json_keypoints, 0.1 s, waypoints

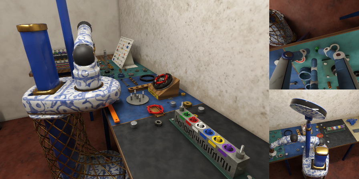R -56 599 64, 0 -1 -100, 42 91 -1, 28, tips 0 -22 146, 19 11 146, -19 11 146. Base. Camera 316 -828 509, 0 91 -41, 100 -1 -4
{"arm": {"points": [-55.7, 600.1, 184.1, -66.3, 577.4, 64.3, -46.3, 621.0, 63.9], "thumb": [0.0, -21.9, 146.2], "index": [19.2, 10.8, 146.1], "middle": [-18.9, 11.2, 146.3]}, "base": [0.0, 0.0, 0.000]}

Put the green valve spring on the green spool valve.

{"arm": {"points": [-49.0, 610.1, 160.8, -59.5, 587.6, 41.0, -39.7, 630.9, 40.6], "thumb": [0.0, -21.7, 146.2], "index": [18.5, 10.5, 146.1], "middle": [-18.3, 10.6, 146.2]}, "base": [0.0, 0.8, 0.000]}
